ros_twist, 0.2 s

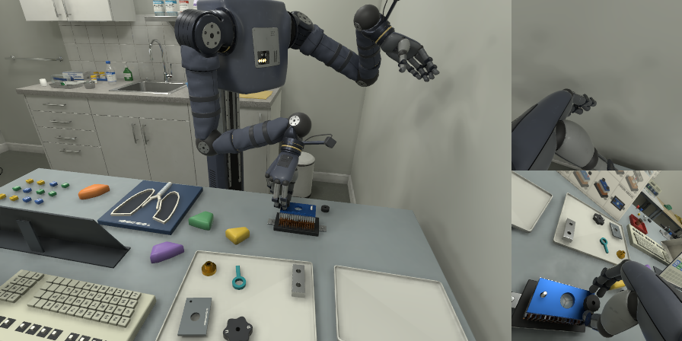R 364 -192 85, 0 0 -100, 22 -97 0, 28, tips 16 25 124, 24 68 125, 7 69 125, -10 42 56, -22 42 51. L 531 183 420, 60 -45 -66, -50 -86 13, 96, tips 15 12 123, 21 -106 124, 4 -106 125, -13 -107 122, -28 -104 102. Base. Camera 758 -741 535, -60 65 -46, 73 68 0

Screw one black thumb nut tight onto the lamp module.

right_twist: {linear: {x: 0.000, y: -0.001, z: 0.005}, angular: {x: 0.00, y: -0.01, z: 1.47}}
right_gripper: {position: 0.029}
right_thumb: {thumb_x: 0.000, thumb_y: 0.000, thumb_z: 0.000}
right_index: {index_x: 0.000, index_y: 0.000, index_z: 0.000}
right_middle: {middle_x: 0.000, middle_y: 0.000, middle_z: 0.000}
right_ring: {ring_x: 0.003, ring_y: 0.002, ring_z: 0.012}
right_little: {little_x: -0.002, little_y: -0.010, little_z: 0.021}
left_twist: {linear: {x: 0.000, y: 0.000, z: 0.000}, angular: {x: 0.00, y: 0.00, z: 0.00}}
left_gripper: {position: 0.096}
left_thumb: {thumb_x: 0.000, thumb_y: 0.000, thumb_z: 0.000}
left_index: {index_x: 0.000, index_y: 0.000, index_z: 0.000}
left_middle: {middle_x: 0.000, middle_y: 0.000, middle_z: 0.000}
left_ring: {ring_x: 0.000, ring_y: 0.000, ring_z: 0.000}
left_little: {little_x: 0.000, little_y: 0.000, little_z: 0.000}
cmd_vel: {linear: {x: 0.000, y: 0.000}, angular: {z: 0.00}}
